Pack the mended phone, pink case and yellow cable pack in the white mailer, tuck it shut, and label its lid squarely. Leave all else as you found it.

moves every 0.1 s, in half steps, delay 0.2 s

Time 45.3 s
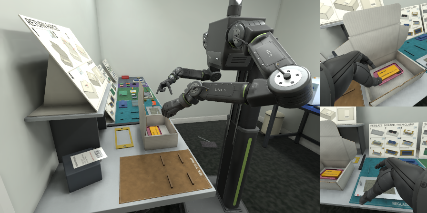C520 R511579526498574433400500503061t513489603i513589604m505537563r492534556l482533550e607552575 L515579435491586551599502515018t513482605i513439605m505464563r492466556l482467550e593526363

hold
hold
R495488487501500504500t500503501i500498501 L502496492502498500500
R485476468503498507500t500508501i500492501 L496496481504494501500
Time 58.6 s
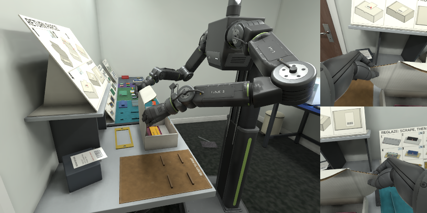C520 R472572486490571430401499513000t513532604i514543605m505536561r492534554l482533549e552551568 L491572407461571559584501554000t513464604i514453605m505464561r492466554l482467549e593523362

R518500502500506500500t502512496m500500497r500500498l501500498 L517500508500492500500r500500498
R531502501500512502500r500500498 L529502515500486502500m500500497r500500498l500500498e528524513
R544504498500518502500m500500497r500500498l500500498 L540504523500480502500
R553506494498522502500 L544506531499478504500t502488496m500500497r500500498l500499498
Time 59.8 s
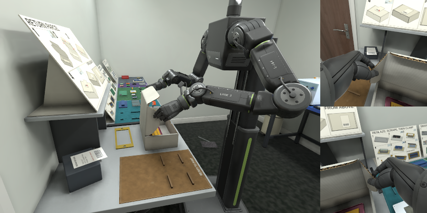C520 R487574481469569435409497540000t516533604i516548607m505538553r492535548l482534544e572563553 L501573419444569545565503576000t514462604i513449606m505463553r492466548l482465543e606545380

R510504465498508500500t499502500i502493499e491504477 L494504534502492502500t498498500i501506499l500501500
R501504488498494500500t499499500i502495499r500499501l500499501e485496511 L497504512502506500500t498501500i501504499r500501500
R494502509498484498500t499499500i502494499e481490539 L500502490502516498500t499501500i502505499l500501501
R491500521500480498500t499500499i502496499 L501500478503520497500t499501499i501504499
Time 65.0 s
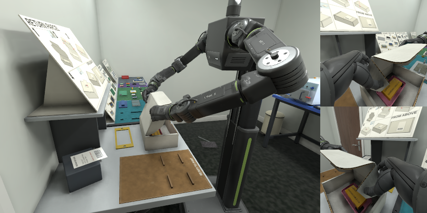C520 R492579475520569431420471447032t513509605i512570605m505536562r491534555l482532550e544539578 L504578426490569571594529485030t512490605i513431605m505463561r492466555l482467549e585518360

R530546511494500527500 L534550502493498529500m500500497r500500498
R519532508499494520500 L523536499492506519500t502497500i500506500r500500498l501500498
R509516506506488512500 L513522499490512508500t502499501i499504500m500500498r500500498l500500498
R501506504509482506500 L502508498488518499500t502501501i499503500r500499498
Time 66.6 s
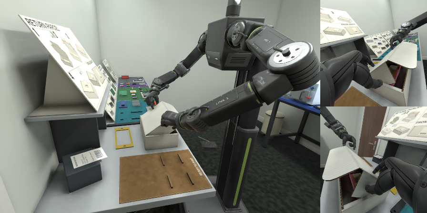C520 R498588478524580445444465425023t512516604i512566605m505537557r491534552l483533546e547544574 L517581415487580559581543460026t512486605i512431605m505463562r491466556l482468550e591505356

R502502502 L622494550487462532500t500496500
Rt500497500i501500500m500500505 L611498581484456533500t500496500
Rt499495500i500503500m500500504r500500502l500500501 L581502611482456533500t500496500e568598524
Ri500504500l500500501 L546504638485458531500t500496500
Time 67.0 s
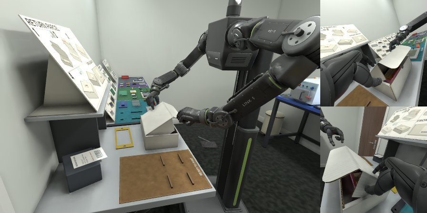C520 R498588478525580445444466424025t513514604i513567605m505537559r492534552l482533547e546544574 L535578419465578552579555471021t512481605i512431605m505463562r491466556l482468550e594498355

Rt500497500r500500502l500500501 L516504655487464528500t500496500
Ri500502500r500500502l500500501 L496502661490470524500t500496500
Rl500500501 L483500656491476521500t500497500
Rl500500501 L471500645494482517500t500497500
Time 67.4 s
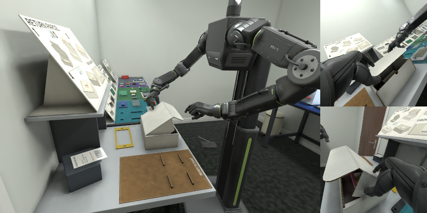C520 R498588478525580446444466424032t512509604i513571605m505537562r492534554l482533548e546544574 L541579439442573535573566484017t512476605i512431605m505463562r491466556l482468550e610525366

Ri500499500 L462498631t500496500
R502500500l501500501 L458498613499496506500t500496500
Ri500498500 L461498592t500496500
L468498567t500496500
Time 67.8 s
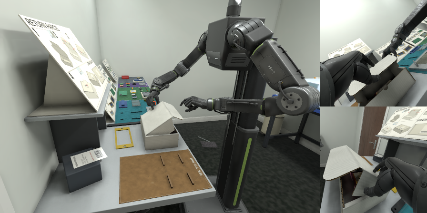C520 R498588478525580446444466424033t513509604i513572605m505537562r492534555l482533549e546544574 L536579461432569526569572489013t513472605i512431605m505463562r491466556l482468550e617546386

Ri500498500 L483498539t500496500
Ri500497500 L492498519t500496500
L499498506500500500500t500496500
Lt500498499i500502500
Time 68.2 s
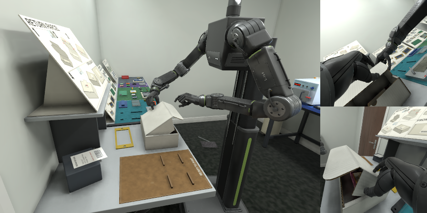C520 R498588478526580446444466424033t513509604i513571605m505537562r492534556l482533550e546544574 L531579472432569525568572489008t513468605i512431605m505463562r491466556l482468550e616552395

Ri500497500 Lt501490496i501513499m500500499r500500499l500499499
Ri500496500 L502500500t500498500i501504500m500500501r501500500l500499500
Li500505500m500500501r501500500
Li499504500m500500501r500500501l500500501
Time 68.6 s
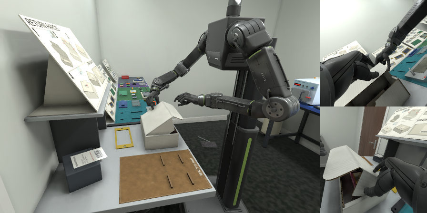C520 R498588478525580445444466424032t513509604i513571605m505537562r492534556l482533550e546544574 L531579472432569525568572489000t513461603i513438605m505463562r492466555l482467549e616552395

Li500505500r499500500
Li500505500
Ri500496500 Li500505500
Ri500495501 Li500505500
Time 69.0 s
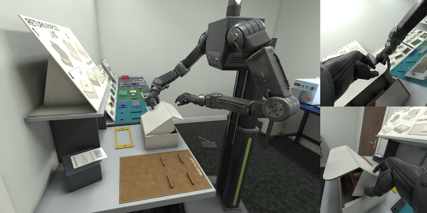C520 R498588478525580445444466424032t513509604i513571605m505537562r492534556l482533550e546544574 L531579472432569525568572489000t513463605i513442605m505463563r492466556l482467550e616553395

Li500505500
L496502499i501505500
L482510496i501505500
L467522492i501505500
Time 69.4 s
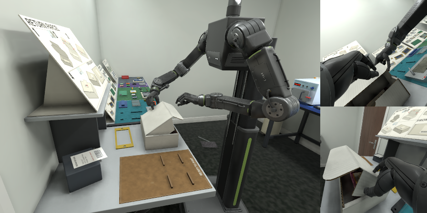C520 R498588478525580445444466424032t513509604i513570606m505537562r492534556l482533550e546544574 L531579472432569525568572489000t513463605i513448605m505463563r491466556l482467550e616553395

Ri500495499 L457532490i500505500
L453540489i500505500
L456542488i501506499
L458542488t500485494i502512495m500500498r500500499l500500499
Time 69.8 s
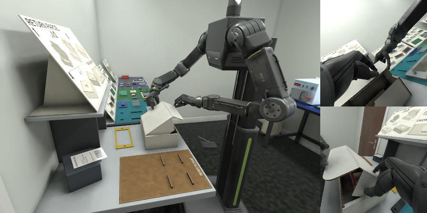C520 R498588478525580445444466425032t513509604i512570606m505537562r492534556l482533550e546544574 L526583471432569525568572489000t513465605i514453606m505463563r491466556l482467550e612554396

Re495494503 L458538488t502472487i504522488m500500497r500500497l500500498
R504502501502500498500i500494500 L459532491t504463479i506527481l501500498
R506506501506502493500 L471528493t504465480m500500497l501500498
R508508502509504490500 L484524496t506466480m500500497r500500498l501499498
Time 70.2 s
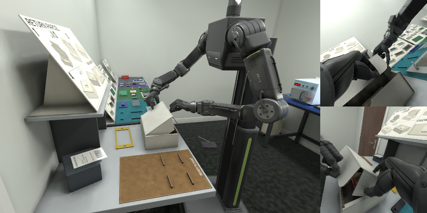C520 R498588478525580445444466424032t513509604i512570605m505537562r492534556l482533550e546543574 L519589470432568525568572489000t512465605i515459604m505463561r491466554l482467549e607556397

R510510502509504486500 L497518497i505524484r500500498l501500498
R510512502512502484500 L502512500t508480489i502509494m500500498r500500498l500500498
R510514502512502482500i501493500 L506508501t507486493i501504498m500500498r500500498l500500498
R508514500514502483500 L508506502t506491497i500500501m500500498r500499498
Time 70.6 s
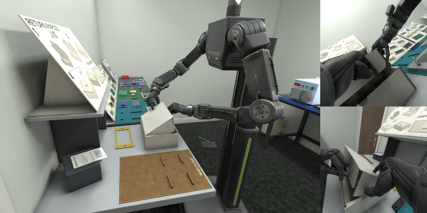C520 R499589478529580448441472424032t513509604i512571605m505537562r492534556l482533550e544542575 L516593469432569525568572489000t508454600i517470598m505462558r492466551l482466547e605557398

R510514500514502483500i500492500 L512502503t506495499i499496503r500499499l500499499
R510514500514502483500 L516498504t505500501i498492504m500501499r500499500
R510516500514500485500 L526492504t505502501i499491503l500500501e510494492
R508518500512500484500i500491499 L534486504t505501501r500499501
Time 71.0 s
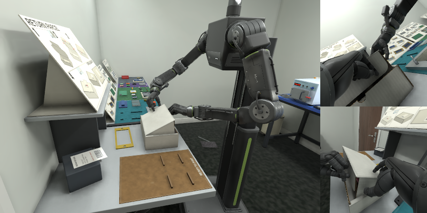C520 R500590479535581453438482424033t513509604i513571605m505537562r492534556l482533550e541540574 L517594469432569525568572489000t507456602i516467601m505462557r492466549l482466545e606557398

R506518499512500482500 L539482501t505501501i500492503m500501500
R506518499511500478500 L539478499t504502501
R506518501511500478500 L538478494i500494503
R506518501509500477500i499494500 L532478493i500494503
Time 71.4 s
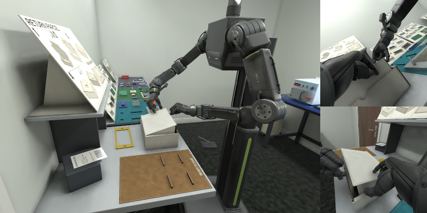C520 R501593479542580457437493423031t513509604i513568605m505537562r492534556l482533550e539540572 L522592470432569525569572489000t507456602i516464601m505462557r492465550l482466546e609555396

R504516501506500481500 L526482494t503502501
R502516500506500483500i499497500 L518486494i501495503
R502514500506500485500 L513490495
R502508500505500487500i500501501 L510488492
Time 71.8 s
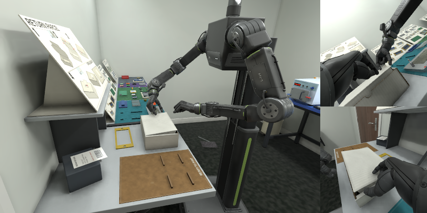C520 R502595479551576461436503423029t513509604i513565605m505537562r492534556l482533550e537540570 L527589469432569525569572489000t507456602i516463602m505462557r492465550l482466546e612553394

R502490500i500501501 L509484486
R502470500i500502501 L509478477
R502446498500500500500i500503500 L511472468
R502432498i500503499 L511466461
